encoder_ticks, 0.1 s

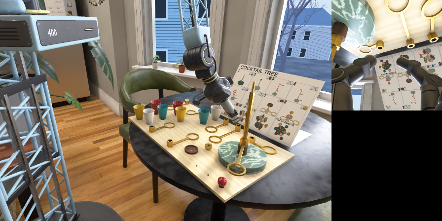R joints -37 62 -21 118 -22 -35 -48, 695 240 148, 52 19 -83, -25 97 7, 38, tips 0 -32 176, 30 125 157, 0 29 178, -30 124 157. Torso joints 725. Base. Camera 531 -562 513, -11 91 -41, 99 12 -1
1630,2751,1813,3391,1794,1649,1499,38,0,-32,176,30,125,157,0,29,178,-30,124,157,725,0,0,2048

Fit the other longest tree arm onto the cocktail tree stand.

1672,2746,1838,3359,1643,1628,1463,37,0,-32,176,30,124,157,0,29,178,-30,124,158,725,0,0,2048
